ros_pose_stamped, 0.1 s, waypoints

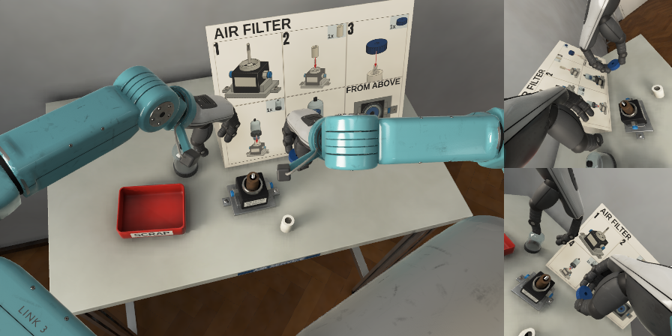R 519 37 165, 1 0 -100, 99 17 1, 22, tips 15 27 124, 24 63 125, 6 65 125. L 552 184 160, 0 1 -100, -68 73 1, 35, tips 15 -22 124, 24 -73 125, 7 -72 125. Base. Camera 127 166 799, 50 -6 -86, -5 -100 5
right_pose: {position: {x: 0.5187, y: 0.0370, z: 0.1650}, orientation: {x: 0.644, y: 0.765, z: 0.001, w: 0.003}}
right_gripper: {position: 0.0224}
right_thumb: {thumb_x: 0.0151, thumb_y: 0.0268, thumb_z: 0.1240}
right_index: {index_x: 0.0239, index_y: 0.0630, index_z: 0.1251}
right_middle: {middle_x: 0.0061, middle_y: 0.0653, middle_z: 0.1251}
left_pose: {position: {x: 0.5521, y: 0.1835, z: 0.1599}, orientation: {x: -0.365, y: 0.931, z: 0.004, w: 0.001}}
left_gripper: {position: 0.0355}
left_thumb: {thumb_x: 0.0155, thumb_y: -0.0218, thumb_z: 0.1241}
left_index: {index_x: 0.0236, index_y: -0.0725, index_z: 0.1252}
left_middle: {middle_x: 0.0066, middle_y: -0.0721, middle_z: 0.1252}
base: {forward: 0.0000, left: 0.0000, turn_left: 0.000}

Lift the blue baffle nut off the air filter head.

right_pose: {position: {x: 0.5175, y: -0.0097, z: 0.1730}, orientation: {x: 0.578, y: 0.816, z: 0.000, w: -0.001}}
right_gripper: {position: 0.0079}
right_thumb: {thumb_x: 0.0171, thumb_y: 0.0467, thumb_z: 0.1180}
right_index: {index_x: 0.0226, index_y: 0.0531, index_z: 0.1221}
right_middle: {middle_x: 0.0059, middle_y: 0.0554, middle_z: 0.1212}
left_pose: {position: {x: 0.5309, y: 0.1387, z: 0.1489}, orientation: {x: -0.370, y: 0.929, z: 0.002, w: 0.000}}
left_gripper: {position: 0.0317}
left_thumb: {thumb_x: 0.0155, thumb_y: -0.0258, thumb_z: 0.1241}
left_index: {index_x: 0.0236, index_y: -0.0705, index_z: 0.1252}
left_middle: {middle_x: 0.0066, middle_y: -0.0701, middle_z: 0.1252}
base: {forward: -0.0002, left: 0.0001, turn_left: 0.000}
